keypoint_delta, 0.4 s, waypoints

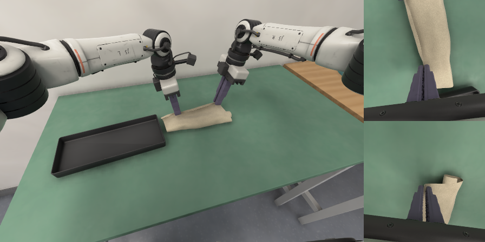R 148 408 484, -19 98 -5, 22 0 -98, 7. L -19 409 425, 18 98 4, 23 0 -97, 2. Base. Camera 452, 0 74 67, 100 0 0

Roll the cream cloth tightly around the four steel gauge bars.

R501501501498500511502501493 L502501501502500486496500514 B500500500
